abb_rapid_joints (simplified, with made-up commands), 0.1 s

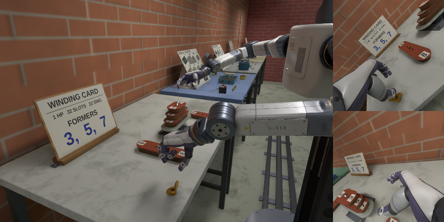R joints 59 80 -78 112 -123 13 -90, 564 -283 172, 28 77 -57, 94 -34 0, 83, tips 15 -2 124, 23 95 126, 6 96 125, -10 40 66, -21 40 59. L joints 56 66 -67 85 95 -33 -26, 625 367 85, 19 -7 -98, -82 53 -20, 39, tips 15 -20 125, 23 -74 125, 7 -74 125, -10 -40 66, -21 -39 60. Torso joints 772. Base. Camera 616 943 449, 5 -94 -33, -100 -5 0
T_ROB_R: MoveAbsJ [59.3,79.8,-78.2,111.6,-123.0,13.1,-89.9], v10, fine, tool0;
T_ROB_R: g_MoveTo 82.5;
T_ROB_R: Set_thumb [14.9,-1.9,124.3];
T_ROB_R: Set_index [23.5,95.4,125.5];
T_ROB_R: Set_middle [6.5,95.7,125.0];
T_ROB_R: Set_ring [-10.1,40.3,66.0];
T_ROB_R: Set_little [-21.2,39.6,59.2];
T_ROB_L: MoveAbsJ [55.8,65.7,-67.2,85.1,94.6,-33.4,-26.3], v10, fine, tool0;
T_ROB_L: g_MoveTo 39.3;
T_ROB_L: Set_thumb [15.1,-19.6,124.6];
T_ROB_L: Set_index [23.4,-74.0,125.1];
T_ROB_L: Set_middle [6.6,-73.8,125.2];
T_ROB_L: Set_ring [-9.9,-40.0,66.1];
T_ROB_L: Set_little [-21.0,-39.4,59.7];
Set_torso [772.1];
Set_base [0.0,0.0,0.0];

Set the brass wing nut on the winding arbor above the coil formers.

T_ROB_R: MoveAbsJ [59.4,79.8,-78.3,111.6,-122.8,13.1,-90.0], v10, fine, tool0;
T_ROB_R: Set_thumb [14.9,-1.9,124.0];
T_ROB_R: Set_index [23.4,96.1,125.6];
T_ROB_R: Set_middle [6.4,95.9,125.0];
T_ROB_R: Set_ring [-10.1,40.2,65.7];
T_ROB_R: Set_little [-20.9,39.6,59.3];
T_ROB_L: MoveAbsJ [58.4,62.4,-68.4,77.4,94.3,-42.5,-28.8], v400, fine, tool0;
T_ROB_L: Set_thumb [15.0,-19.4,124.7];
T_ROB_L: Set_index [23.9,-73.6,124.7];
T_ROB_L: Set_middle [6.9,-74.1,125.4];
T_ROB_L: Set_ring [-10.0,-40.0,66.8];
T_ROB_L: Set_little [-21.5,-39.6,59.8];
Set_base [-0.1,-0.2,0.0];
